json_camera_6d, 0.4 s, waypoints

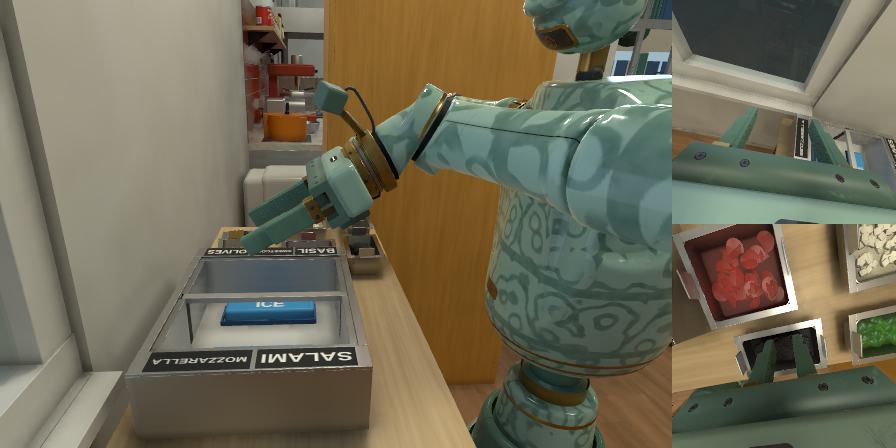R 38 -19 1213, -19 93 33, -8 -35 93, 24. L -84 3 446, -87 48 9, -10 -35 93, 72. Base. Camera 541, 2 -94 -34
{"right": {"position": [0.038, -0.019, 1.213], "rotation": [-0.979, -0.149, -0.140, -0.081, -0.346, 0.935], "gripper": 0.024}, "left": {"position": [-0.084, 0.003, 0.446], "rotation": [-0.480, -0.803, -0.353, -0.098, -0.351, 0.931], "gripper": 0.072}, "base": [0.000, 0.000, 0.000]}

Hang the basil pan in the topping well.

{"right": {"position": [0.070, -0.039, 1.311], "rotation": [-0.979, -0.148, -0.138, -0.080, -0.348, 0.934], "gripper": 0.024}, "left": {"position": [-0.084, 0.003, 0.446], "rotation": [-0.480, -0.803, -0.353, -0.099, -0.350, 0.931], "gripper": 0.072}, "base": [0.000, 0.000, 0.000]}
